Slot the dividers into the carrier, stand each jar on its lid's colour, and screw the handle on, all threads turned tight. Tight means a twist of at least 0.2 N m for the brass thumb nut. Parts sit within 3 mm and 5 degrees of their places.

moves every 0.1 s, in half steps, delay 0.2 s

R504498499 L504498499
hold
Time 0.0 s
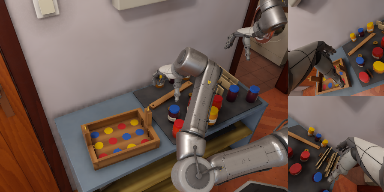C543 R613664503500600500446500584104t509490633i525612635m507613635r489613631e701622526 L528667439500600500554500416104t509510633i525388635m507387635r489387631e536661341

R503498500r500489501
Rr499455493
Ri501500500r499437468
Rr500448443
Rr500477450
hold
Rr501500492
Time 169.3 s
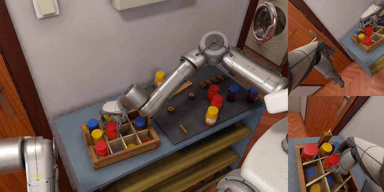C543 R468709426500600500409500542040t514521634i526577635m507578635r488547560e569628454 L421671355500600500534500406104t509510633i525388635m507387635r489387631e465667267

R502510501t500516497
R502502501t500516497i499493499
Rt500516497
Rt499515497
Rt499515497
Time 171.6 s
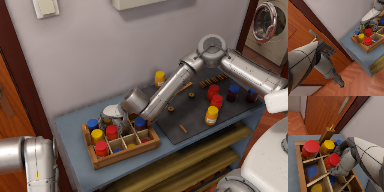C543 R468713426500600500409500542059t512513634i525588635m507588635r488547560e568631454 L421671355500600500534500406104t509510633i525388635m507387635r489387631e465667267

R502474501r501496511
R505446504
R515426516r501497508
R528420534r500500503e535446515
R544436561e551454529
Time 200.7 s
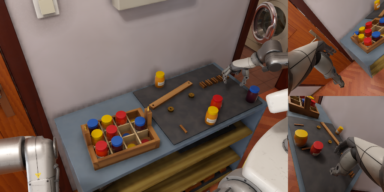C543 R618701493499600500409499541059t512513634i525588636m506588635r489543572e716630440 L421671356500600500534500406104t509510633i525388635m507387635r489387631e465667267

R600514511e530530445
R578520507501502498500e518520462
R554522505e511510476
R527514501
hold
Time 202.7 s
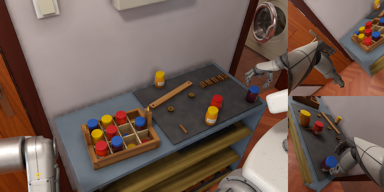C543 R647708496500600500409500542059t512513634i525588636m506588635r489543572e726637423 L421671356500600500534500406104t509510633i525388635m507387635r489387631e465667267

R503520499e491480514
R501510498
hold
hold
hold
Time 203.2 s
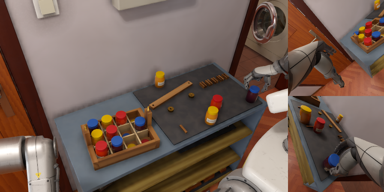C543 R647714496500600500409500542059t512513634i525588636m506588635r489543572e725634425 L421671356500600500534500406104t509510633i525388635m507387635r489387631e465667267

Rt501504500i500497500m500497500
Rt501507500i500493500m500493500
Rt502510500i500490500m500490500
Rt502510500i500489500m500489500
Rt500509499i500496499m500496499r500500499
Rt502523494i499491497m500491496r500500497
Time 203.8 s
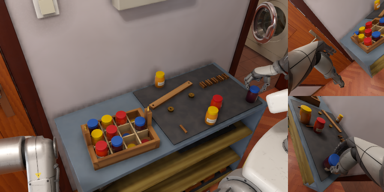C543 R647714496500600500409500542044t514520634i525580636m506580635r489543572e725634425 L421671356500600500534500406104t509510633i525388635m507387635r489387631e465667267

Rt504539487i498484495m500484493
Rt504539486i498481495m500481493r500500497
Rt504540485i498478494m499478492r500500497
R503496499t504539485r500500497
R501486498t504539485r500500497
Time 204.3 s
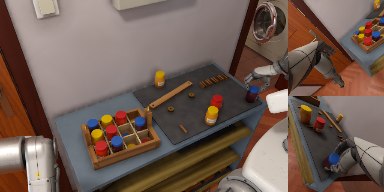C543 R647714496500600500409500542039t514524634i526579635m507580635r489543569e725634425 L421671356500600500534500406104t509510633i525388635m507387635r489387631e465667267

R498470499t504539485r500501497
R487450500t504538486m500479493r500501497
R466432500t503537486i497479495r500501497
R441430500t503536487i497480495m500480493
R417440500t503535488m500481494r500501498
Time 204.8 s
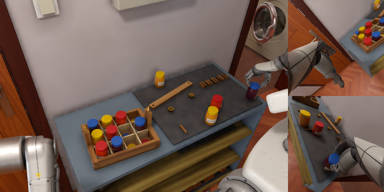C543 R645706496500600500409500543039t514524634i526579635m506580635r489544563e725634424 L421671356500600500534500406104t509510633i525388635m507387635r489387631e465667267

R404454500t503534488i498482495m500482494
R397464497t503533489i498482496r500502499
R396472494t503532490
R395476490t503532490i497483496m499483495
R397478486t502531490
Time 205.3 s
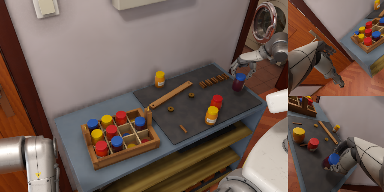C543 R621693496501600500409501542039t514524634i526578635m507579635r489546561e718628437 L421671356500600500534500406104t509510633i525388635m507387635r489387631e465667267

R397478484t502531491i498484496m499484495
R395478483t502530491
R397478480t502530491e423472561
R398478476t502530491e420470556
R399476474t502531490e413470552
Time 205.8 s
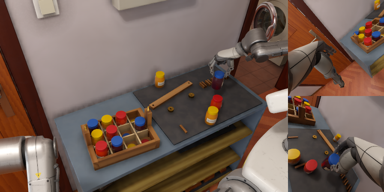C543 R592688493501600500409501542039t514523634i526578635m506579635r489547560e701622456 L421671356500600500534500406104t509510633i525388635m507387635r489387631e465667267

R400480470t503532490i498483496m500483494
R401478468t503533490
R402478465t503533489i497482496m500482494
R404478461t503533489
R405478457t503533489e402476524
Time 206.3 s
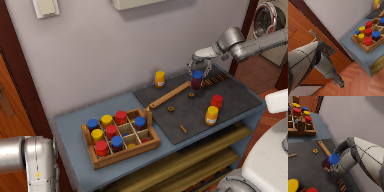C543 R564682485501600500409501542039t514524634i527578635m507579635r489547560e677614469 L421671356500600500534500406104t509510633i525388635m507387635r489387631e465667267

R405476457t503533489m499483494e398474516
R406476453t503532489i498483495e400476511
R410478450t502532490e400480506
R410478448t502532490e400480500
R412478445t503534489i498482496m500482494e400482494
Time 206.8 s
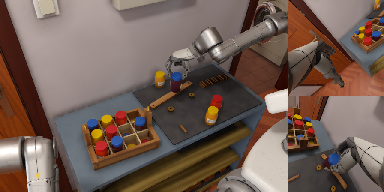C543 R538677474501600500409501542039t514523634i526578635m507579635r489547560e651608475 L421671355500600500534500406104t509510633i525388635m507387635r489387631e465667267

R414478443t503535489e402484488
R415478440t503535488e404486482
R416478438t503535488i497482495e404486476
R419476437t503534489e406486470
R420480433t503533489m499483494e408490467
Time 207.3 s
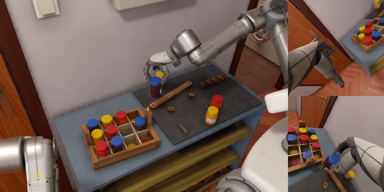C543 R513672458501600500409501542039t514523634i526578635m507579635r489547560e624603472 L421671355500600500534500406104t509510633i525388635m507387635r489387631e465667267

R421486429t503533490i498483496e407494462
R424498428t503533490e408502460
R428512429t503533489e411510459
R441538440t503533490e422526470
R463570461t503533490e439542486
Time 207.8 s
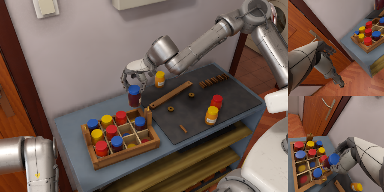C543 R491669440501600500409501542039t514523634i526578635m507579635r489547560e599600462 L421671355500600500534500406104t509510633i525388635m507387635r489387631e465667267

R483592481t503533490e456556503
R498600495t502532490e469564514
R504590499t502532490e477562517
R506572500t502532490m500484495e483550513
R504546499t502532490e488536509
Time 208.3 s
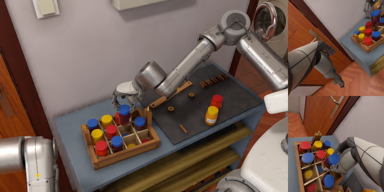C543 R483690432501600500409501542039t514523634i526578635m507579635r489547560e584610459 L421671356500600500534500406104t509510633i525388635m507387635r489387631e465667267

Rt502532490e494518504
Rt502532490
R504496501t502532490
Rt502532490
Rt502532490
Rt502532490
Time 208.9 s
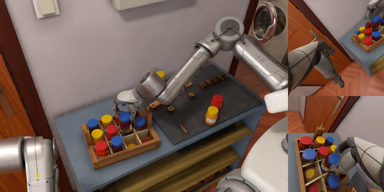C543 R483699432500600500409500542039t514523634i526578635m507579635r489547560e582618461 L421671355500600500534500406104t509510633i525388635m507387635r489387631e465667267

Rt502532490
R504496501t502532490
Rt502532490
Rt502532490
Rt503532490
R504500499t502529491i498485496m499485495
R504506499t502525493i498487497m499488496
R504514499t501522495i498489498m500489497
R503524499t501520496i498490498m500490497
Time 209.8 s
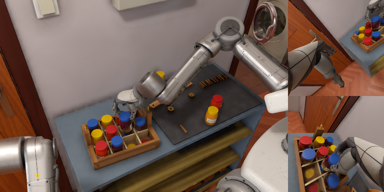C543 R483699433500600500409500542039t514523634i526578635m507579635r489547560e582618462 L421671355500600500534500406104t509510633i525388635m507387635r489387631e465667267

R503530499t501518496i499491498
R504538499t501517496m500491498e490528503
R504544499t501517497m500492498e489532502
R503536499t501516497i499492499e490530503
R503522499t501516497e493522502
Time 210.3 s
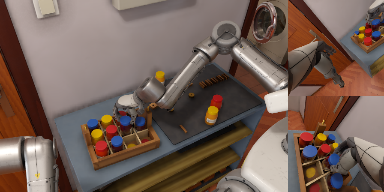C543 R484706432500600500409500542040t514522634i526578635m507579635r489547560e581623463 L421671355500600500534500406104t509510633i525388635m507387635r489387631e465667267

R504512499t501516497i499493499e496514501
R504508499t501515497e494510498
Rt501515497m500493498e496506499
R502500501t501515497
Rt501515497
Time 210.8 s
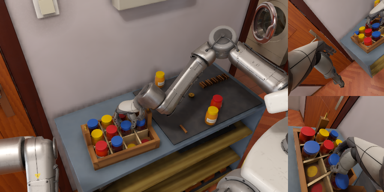C543 R484713432500600500409500542041t514522634i526578636m507579635r489547560e579628463 L421671355500600500534500406104t509510633i525388635m507387635r489387631e465667267

Rt501515497
Rt499492500i500505500m500505500
Rt498488500i499506501m500504500
Rt498488499i498507500m500504500
Rt499491499i499505500m500505500
Rt500499500i500504499m500505500
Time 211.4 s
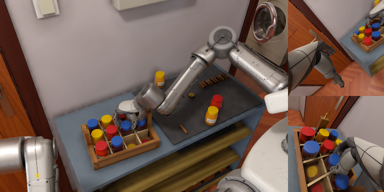C543 R483713432500600500409500542045t513519634i526580636m507581635r489547560e579628463 L421671355500600500534500406104t509510633i525388635m507387635r489387631e465667267

Rt500503500
Rt501504501
Ri500501500
hold
hold
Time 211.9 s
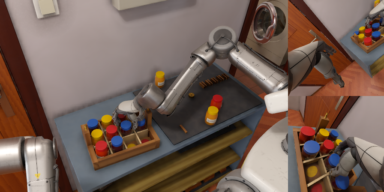C543 R483713432500600500409500542060t512512634i525588635m507588635r489547560e579628463 L421671355500600500534500406104t509510633i525388635m507387635r489387631e465667267

R503474499i501500500r500497511
R504448499
R506422500500498500500e515446493
R515410501500496500500e524434492
R540414508500486500500e550436508
R569432514500476500500e577452528
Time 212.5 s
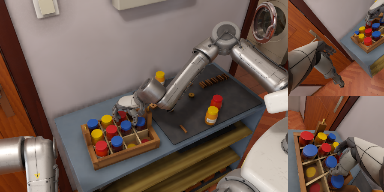C543 R484704433500600500409500542059t512513634i526588635m507588635r489543571e582621463 L421671355500600500534500406104t509510633i525388635m507387635r489387631e465667267

R589454524500468500500e595468538
R597476525498464499500e600482540
R602492524498464499500e602492537
R602498524498464499500
R602504524499464497500
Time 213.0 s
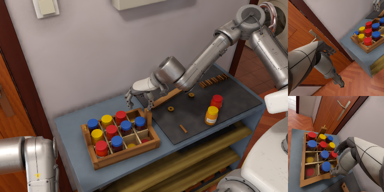C543 R499688436499600501403499524059t512513634i526588635m507588635r489544571e603609470 L421671355500600500534500406104t509510633i525388635m507387635r489387631e465667267

R602506524499464497500
R602506524501462498500e594482504
R602506524501462498500e591476495
R602504524499464497500
R602506524499464497500
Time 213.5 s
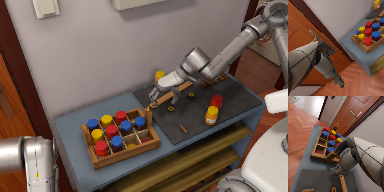C543 R525689443499600500400499490059t512513634i526588635m507588635r489544571e632607475 L421671355500600500534500406104t509510633i525388635m507387635r489387631e465667267

R601506526499464497500
R602506524501464498500
R603508522501464498500
R603510522499462497500
R602516524499462497500e570534489
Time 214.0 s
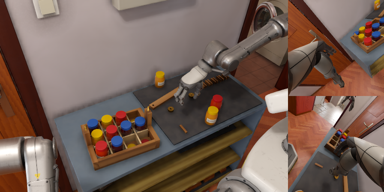C543 R551690449499600500409499458059t512513634i526588635m507588635r489544571e658608473 L421671355500600500534500406104t509510633i525388635m507387635r489387631e465667267

R597526525499464497500
R588544521499468496500
R575558516499474496500
R547560511499484497500
R521552506501492498500
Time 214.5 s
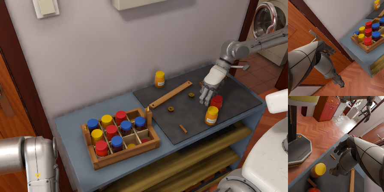C543 R579696456499600500430499429059t512513634i526588635m507588635r489544571e677617470 L421671355500600500534500406104t509510633i525388635m507387635r489387631e465667267

R508530503
R503508499
hold
hold
R502506501
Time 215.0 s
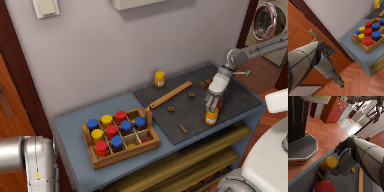C543 R585707458500600500436500423059t512513634i526588635m507588635r489544571e679621471 L421671356500600500534500406104t509510633i525388635m507387635r489387631e465667267

R500514500
R500524500e484502509
R503530499
R503524499
R503516499
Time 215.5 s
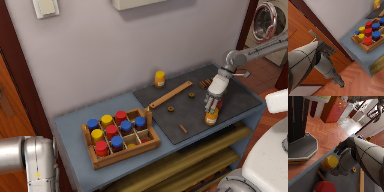C543 R585709458500600500436500423059t512513634i526588635m507588635r489544571e677622472 L421671356500600500534500406104t509510633i525388635m507387635r489387631e465667267

hold
hold
hold
hold
hold
R503500499
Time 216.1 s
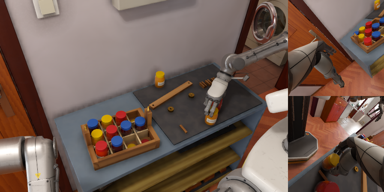C543 R585714458500600500436500423059t512513634i526588635m507588635r489544571e676623473 L421671355500600500534500406104t509510633i525388635m507387635r489387631e465667267

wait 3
Rt501503500i500496500m500497500
Rt501506500i500493500m500493500
Rt502509500i500490500m500490500
Rt502511500i500490500m500490500
Rt501504500i500495500m500501500
Rt500506499m500497499
Rt502522494i498490497m499489496r500500497
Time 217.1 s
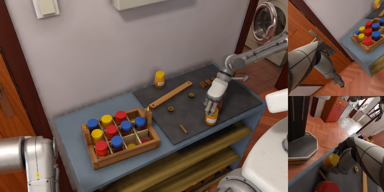C543 R585714457500600500436500423043t514520634i526579636m507579636r489544571e676623473 L421671355500600500534500406104t509510633i525388635m507387635r489387631e465667267

Rt504537488i498482495m499481494
R501498498t504541485i497479494m499480493r500500497
R501496498t504541485i497477494m500479493r500500497
R496488501t504541485r500500497
R488474504500498500500t504540485r500500497
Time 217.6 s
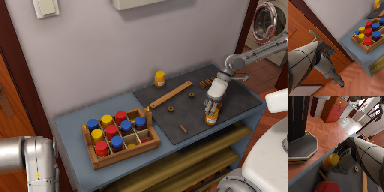C543 R585714457500600500436500423039t514523634i526578635m506578635r489544568e676623473 L421671356500600500534500406104t509510633i525388635m507387635r489387631e465667267

R468464512t504538486i498479494m499480493r500501497
R439456521500496500500t503534489i498481495m499482494r500501497
R416456525500492500500t502531491i498483496m500484495r500501497e418488526
R403462527500492500500t502528492i498484496m500485495r500501497e401488526
R398468523500492500500t501526493i498485497m500486496e396496524
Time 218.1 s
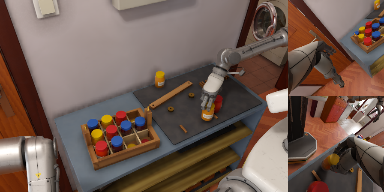C543 R578707460500600500437500422039t514523634i526578636m506578635r489545563e670621475 L421671355500600500534500406104t509510633i525388635m507387635r489387631e465667267

R396470516499492502500t501525494i498486497m500487496r500501499e395502520
R395472509499492502500t501524494r500501499e393506514
R396472505502492501500t501524494i498487497e393506508
R396474501502492501500t501526493e393508502
R393474495501492503500t502529492i498485496m499486495e391508495
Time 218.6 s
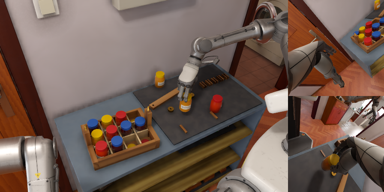C543 R553699465500600499443500418040t514522634i526577636m507578635r489546560e643620481 L421671356500600500534500406104t509510633i525388635m507387635r489387631e465667267

R396474488501490503500t502532491i497483496m499484495e390510488
R396474482501490503500t502533490i497482495m499483494e390512481
R397476478501492503500t502534489e390514475
R398482472501492503500t502534489e391516467
R402496467502492501500t502533489i498483495e389524460
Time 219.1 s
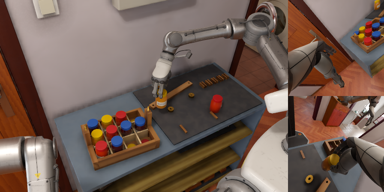C543 R520692464501600500451500413039t514522634i526577636m506578635r489546560e614622478 L420671355500600500534500406104t509510633i525388635m507387635r489387631e465667267

R409516465502494501500t502533490e396534458
R428534470501496503500t502532490m500484494e413538464
R460544481501496503500t502532491m500484495e449536477
R488536493t501531491i498484496m500485495e474528490
R501518498t501531491
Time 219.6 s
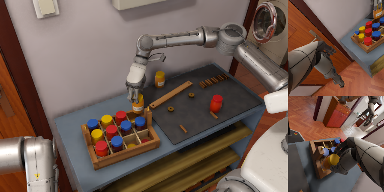C543 R495694455501600500457500410039t514522634i526577635m506578635r489546560e587628469 L420671355500600500534500406104t509510633i525388635m507387635r489387631e465667267

Rt501530491
Rt501530491
Rt501530492i498485496m500486495
R502502501500496500500t500525494i498487497m500488496
R499510502500488500500t500522495i498488497m501489497
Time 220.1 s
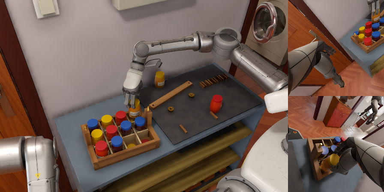C543 R492699454500600500458500409039t514522634i526577635m506578635r489546560e584631468 L421671355500600500534500406104t509510633i525388635m507387635r489387631e465667267

R500520500500488500500t500520495i498489497m501490497
R501526498t499519496i499490498m500491498
R504534499t499518496i499491498m500492498
R504542499t499517497
R503540499t499517497e487526495
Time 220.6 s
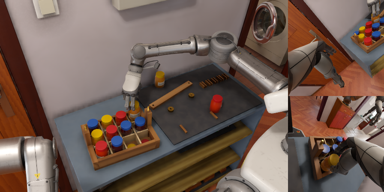C543 R492702454500600500464500407040t514521634i526577635m507578635r489546560e582636467 L420671355500600500534500406104t509510633i525388635m507387635r489387631e465667267

R503530499t499516497i498492498m500493498e488516493
R503516499t499516497
R504508499t499516497
R504502499t499516497
Rt499516497
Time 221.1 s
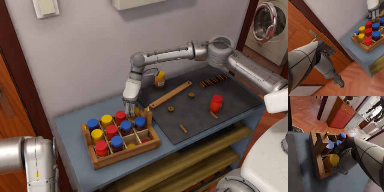C543 R492712454500600500464500407040t514521634i526577635m507578635r489546560e581640467 L420671355500600500534500406104t509510633i525388635m507387635r489387631e465667267

R502502501t499516497
Rt499515497i499493499
Rt499515497
Rt498488500i499505500m500504500
hold
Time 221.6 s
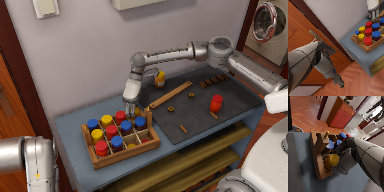C543 R492713454500600500464500407040t514521634i526577635m507578635r489546560e581641467 L421671355500600500534500406104t509510633i525388635m507387635r489387631e465667267

Rt498488499i498505500m499503499
Rt499494499i500505500m500504500
Rt500501500i500506500m500505500
Rt501504501i501506500m500506501
Ri500503500m500505500
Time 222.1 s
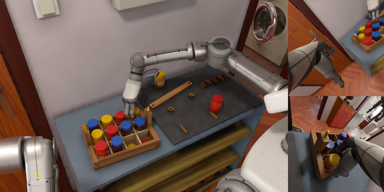C543 R492713454500600500464500407059t512508633i525584635m507583635r489546560e581641467 L420671355500600500534500406104t509510633i525388635m507387635r489387631e465667267

Rt500503500
hold
hold
R506476500i501500500r500497511
R510454508500502500500
R519440530500510500500
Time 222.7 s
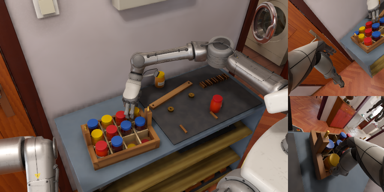C543 R492713454500600500464500407059t512513634i525588635m507589635r489546560e581641467 L421671355500600500534500406104t509510633i525388635m507387635r489387631e465667267

R530442553499518502500r500500503e536466517
R540458576499526502500
R545478587498530499500
R548496592498532499500e546500525
R548504592500532500500e545500523
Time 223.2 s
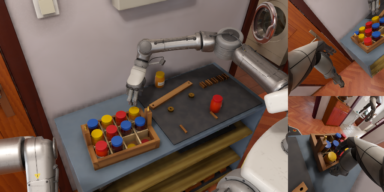C543 R496701463499600500455500411059t512513634i526588635m507589635r489543571e590633471 L421671355500600500534500406104t509510633i525388635m507387635r489387631e465667267

R548506590502532501500e543504522
R548508590502532501500e537508520
R548510592500532500500e533510514
R548510592500532500500e527512514
R546510589500530500500e524514511
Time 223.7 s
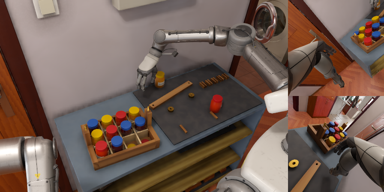C543 R508701487500600500431500428059t512513634i526588635m507589635r489543571e604633478 L421671355500600500534500406104t509510633i525388635m507387635r489387631e465667267

R546510589502530501500e520514509
R545510587503530499500e517516506
R545508582503530499500e510516508
R536510566500524500500e503518503
R526510546500516500500e498516499
